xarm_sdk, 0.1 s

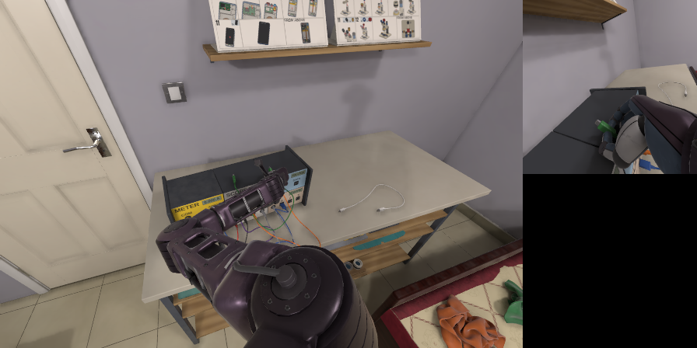R 298 -655 1006, 66 -49 -57, -60 -80 0, 0, tips 15 30 91, 16 45 92, 5 38 52, -8 36 47, -18 35 42. Base. Head -66 39. Camera 85 -82 1501, 31 -71 -63, -92 -40 0
arm.set_servo_cartesian([297.6, -655.0, 1006.4, -179.8, -55.4, -36.7])
arm.set_gripper_position(0)
arm.move_thumb(14.8, 29.8, 90.6)
arm.move_index(16.0, 44.9, 91.6)
arm.move_middle(5.4, 37.7, 52.4)
arm.move_ring(-8.3, 35.8, 47.0)
arm.move_little(-18.4, 35.4, 42.4)
base.move(0.0, 0.0, 0.0)
head.move(-66.4, 39.0)

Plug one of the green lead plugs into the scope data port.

arm.set_servo_cartesian([297.7, -655.1, 1004.2, -180.4, -56.9, -36.2])
arm.move_thumb(15.8, 39.8, 85.6)
arm.move_index(18.0, 35.9, 86.6)
arm.move_middle(5.4, 37.7, 52.3)
arm.move_ring(-9.1, 36.6, 47.1)
arm.move_little(-18.0, 34.9, 42.7)
base.move(0.1, 0.0, 0.0)
